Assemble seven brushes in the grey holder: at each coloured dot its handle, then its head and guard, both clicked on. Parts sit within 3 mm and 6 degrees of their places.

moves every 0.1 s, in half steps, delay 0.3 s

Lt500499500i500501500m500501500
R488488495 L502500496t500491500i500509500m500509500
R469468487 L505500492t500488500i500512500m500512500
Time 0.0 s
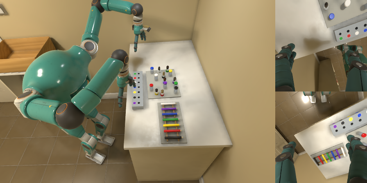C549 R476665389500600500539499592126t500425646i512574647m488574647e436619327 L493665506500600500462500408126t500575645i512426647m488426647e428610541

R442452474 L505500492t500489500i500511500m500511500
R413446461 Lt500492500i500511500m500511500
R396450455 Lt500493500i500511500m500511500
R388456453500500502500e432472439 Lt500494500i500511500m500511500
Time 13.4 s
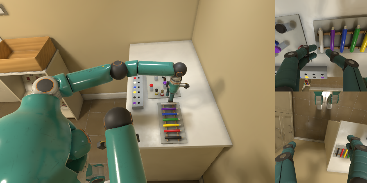C549 R483650304500600500479500598126t500425646i512574647m488574647e493596230 L535699408487599504492503400022t500520645i512481646m488481646e469637403

hold
hold
L503528505
L505554510501500498500
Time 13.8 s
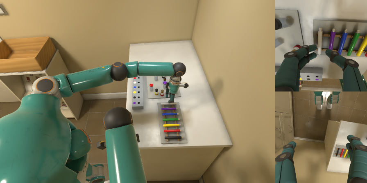C549 R483650304500600500480500598126t500425646i512574647m488574647e493596229 L535700408487599500500500400022t500520645i512481646m488481646e469638402

L502560507
L502542504
L500526500
L501512498t500497500i500503500m500503500
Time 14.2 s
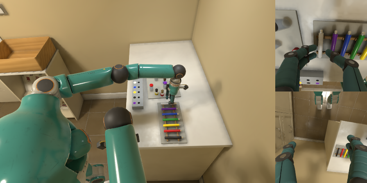C549 R483650304500600500479500598126t500425646i512574647m488574647e493596229 L536706409488599500500500400022t500520645i512481646m488481646e470640399

Lt500496500i500504500m500504500
Lt500496500
L500500500t500496500i500504500m500504500
Lt500496500i500504500m500504500
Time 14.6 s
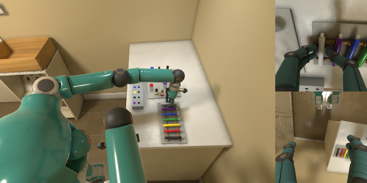C549 R483650304500600500479500598126t500425646i512574647m488574647e493596230 L536713409488599500500500400021t500519645i512481646m488481646e470643396

Lt500496500i500504500m500504500
Lt500499500i500499500m500499500
Lt500496498i500503499m500503499
Lt500491496i500506497m500506497
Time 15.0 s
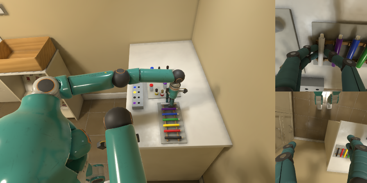C549 R483650304500600500479500598126t500425646i512574647m488574647e493596229 L536713409488599500500500400011t500515645i512486646m488486646e470643396

Lt500489495i500509497m500509497
L499496502498502499500
L496472505495504496500
L491446508492510491500
L481434516483520483500
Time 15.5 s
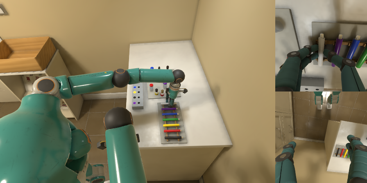C549 R483650304500600500480500598126t500425646i512574647m488574647e493596229 L536713409488599500500500400009t500513645i512487646m488487646e470643396

L471436525475528476500
L463442531469534471500
L460450534466540466500
L456460539464544465500e410502575
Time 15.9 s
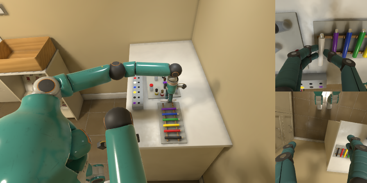C549 R483650303500600500479500598126t500425646i512574647m488574647e493596229 L534703411495600495492495400009t500513645i512487646m488487646e463641411

L455468541466544463500e417504561
L455474541467540462500
L452480544470538458500
L451484548472534455500
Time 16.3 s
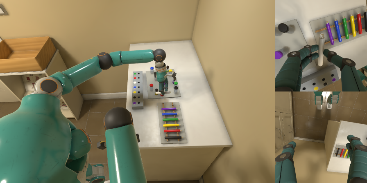C549 R483650304500600500479500598126t500425646i512574647m488574647e493596229 L526692417514595471461479411009t500513645i512487646m488487646e444641431

L450490549474530454500
L446496551473524451500
L443500554472516447500
L440504562470506449500
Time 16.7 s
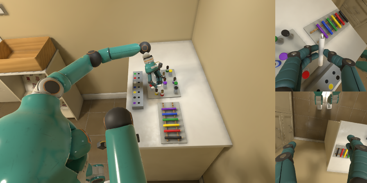C549 R483650304500600500480500598126t500425646i512574647m488574647e493596229 L516686426530578446431479431009t500513645i512487646m488487646e427644440

L432510571466496450500
L427520577465486457500
L424530580465476467500e456564484
L437536565471476478500e474562478
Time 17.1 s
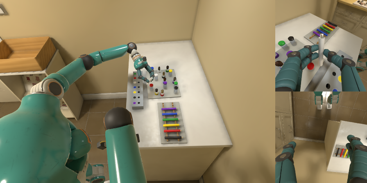C549 R483650304500600500479500598126t500425646i512574647m488574647e493596229 L504685437548551428418496443009t500513645i512487646m488487646e412653443

L457542542480484486500e494546479
L480530520490492494500
L495512506
hold
